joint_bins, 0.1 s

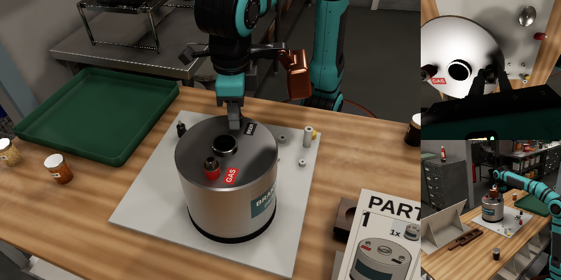R joints -1 4 83 0 92 -116, 701 13 221, 0 0 -100, -89 -45 0, 27. Base. Camera 1112 296 652, -54 -47 -70, -57 82 -11

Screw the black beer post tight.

128 128 128 128 128 154 0 128 128 128
